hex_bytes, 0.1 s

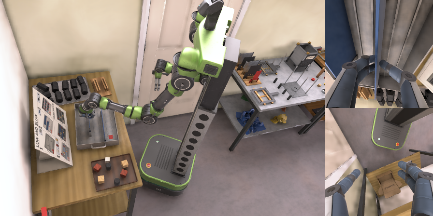R 178 1431 1452, 2 98 -18, 6 -18 -98, 85, tips 0 -52 146, 12 51 147, -12 51 147. L -280 1418 1070, 5 96 27, -97 11 -21, 3, tips 0 10 145, 12 -11 146, -12 -10 147. Base. Camera 1484, 12 76 64, 99 -16 0

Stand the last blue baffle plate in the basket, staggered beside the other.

800800800800800800516800800800800800800800800800800800800800800800D8080082A7FF8007E37FF8007DC7FF800800800
